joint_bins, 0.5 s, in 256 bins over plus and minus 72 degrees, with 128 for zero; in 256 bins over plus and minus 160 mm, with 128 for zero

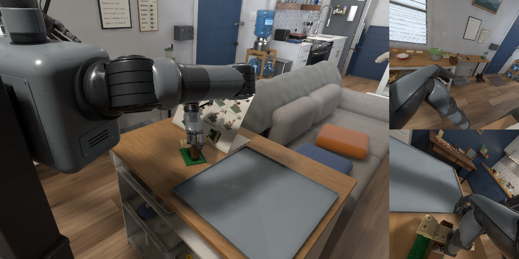R joints 72 49 -87 96 101 -101 -150, 481 -193 99, 1 1 -100, -86 -51 -1, 30, tips 17 13 110, 27 76 109, 6 44 75, -13 40 67. L joints -28 78 64 134 -111 84 -73, 441 349 467, 66 -33 -67, -41 -91 5, 96, tips 17 13 122, 29 -106 123, 6 -107 125, -18 -107 121. Torso joints 754. Base. Camera -263 -501 617, 81 34 -48, 41 -91 4

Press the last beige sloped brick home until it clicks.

130 122 130 111 127 123 117 73 128 131 126 128 128 128 128 128 128 128 128 128 128 128 128 128 128 128 128 255 128 128 128 128 128 128 128 128 128 128 128 128 128 128 128 128
